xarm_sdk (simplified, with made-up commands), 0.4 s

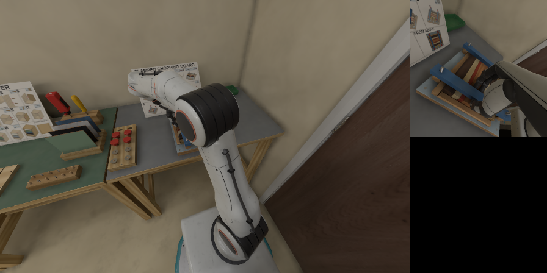R 610 68 84, -2 0 -100, 0 -100 0, 34, tips 22 40 176, 34 95 178, 9 95 178, -14 61 80, -31 59 72. Base. Head -19 47. Camera 17 131 595, 65 -23 -73, -33 -94 0
arm.set_servo_cartesian([610.1, 67.5, 84.4, 180.0, 0.9, 0.0])
arm.set_gripper_position(214)
arm.move_thumb(21.8, 39.6, 176.2)
arm.move_index(34.3, 95.4, 177.7)
arm.move_middle(9.0, 95.2, 177.6)
arm.move_ring(-14.3, 60.9, 79.8)
arm.move_little(-31.1, 59.0, 72.3)
base.move(0.0, 0.0, 0.0)
head.move(-19.1, 46.8)

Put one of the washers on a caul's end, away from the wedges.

arm.set_servo_cartesian([610.1, 67.6, 94.3, 179.9, 0.9, 0.1])
arm.set_gripper_position(231)
arm.move_thumb(21.8, 37.5, 176.2)
arm.move_index(33.3, 95.7, 177.7)
arm.move_middle(9.0, 95.9, 177.6)
arm.move_ring(-14.2, 57.6, 91.1)
arm.move_little(-30.4, 57.1, 78.9)
base.move(-0.1, 0.2, 0.0)
